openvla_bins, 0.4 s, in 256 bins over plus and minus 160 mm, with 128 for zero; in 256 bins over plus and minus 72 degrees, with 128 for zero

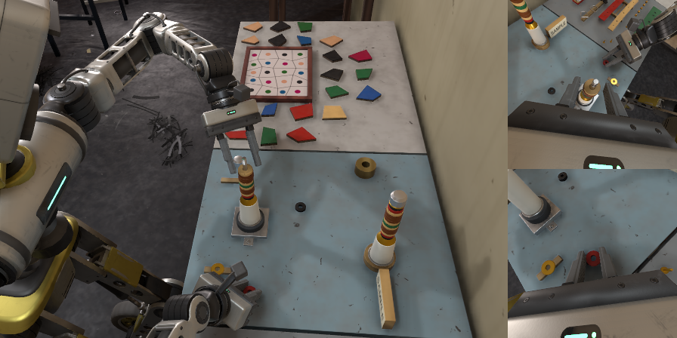R -9 249 889, 48 6 87, 77 44 -46, 25. L -19 -10 883, 29 96 7, -93 29 -20, 43. Base. Camera 848, -5 -67 -74

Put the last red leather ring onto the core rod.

128 67 112 128 128 128 0 141 115 165 128 128 128 100 128 128 128
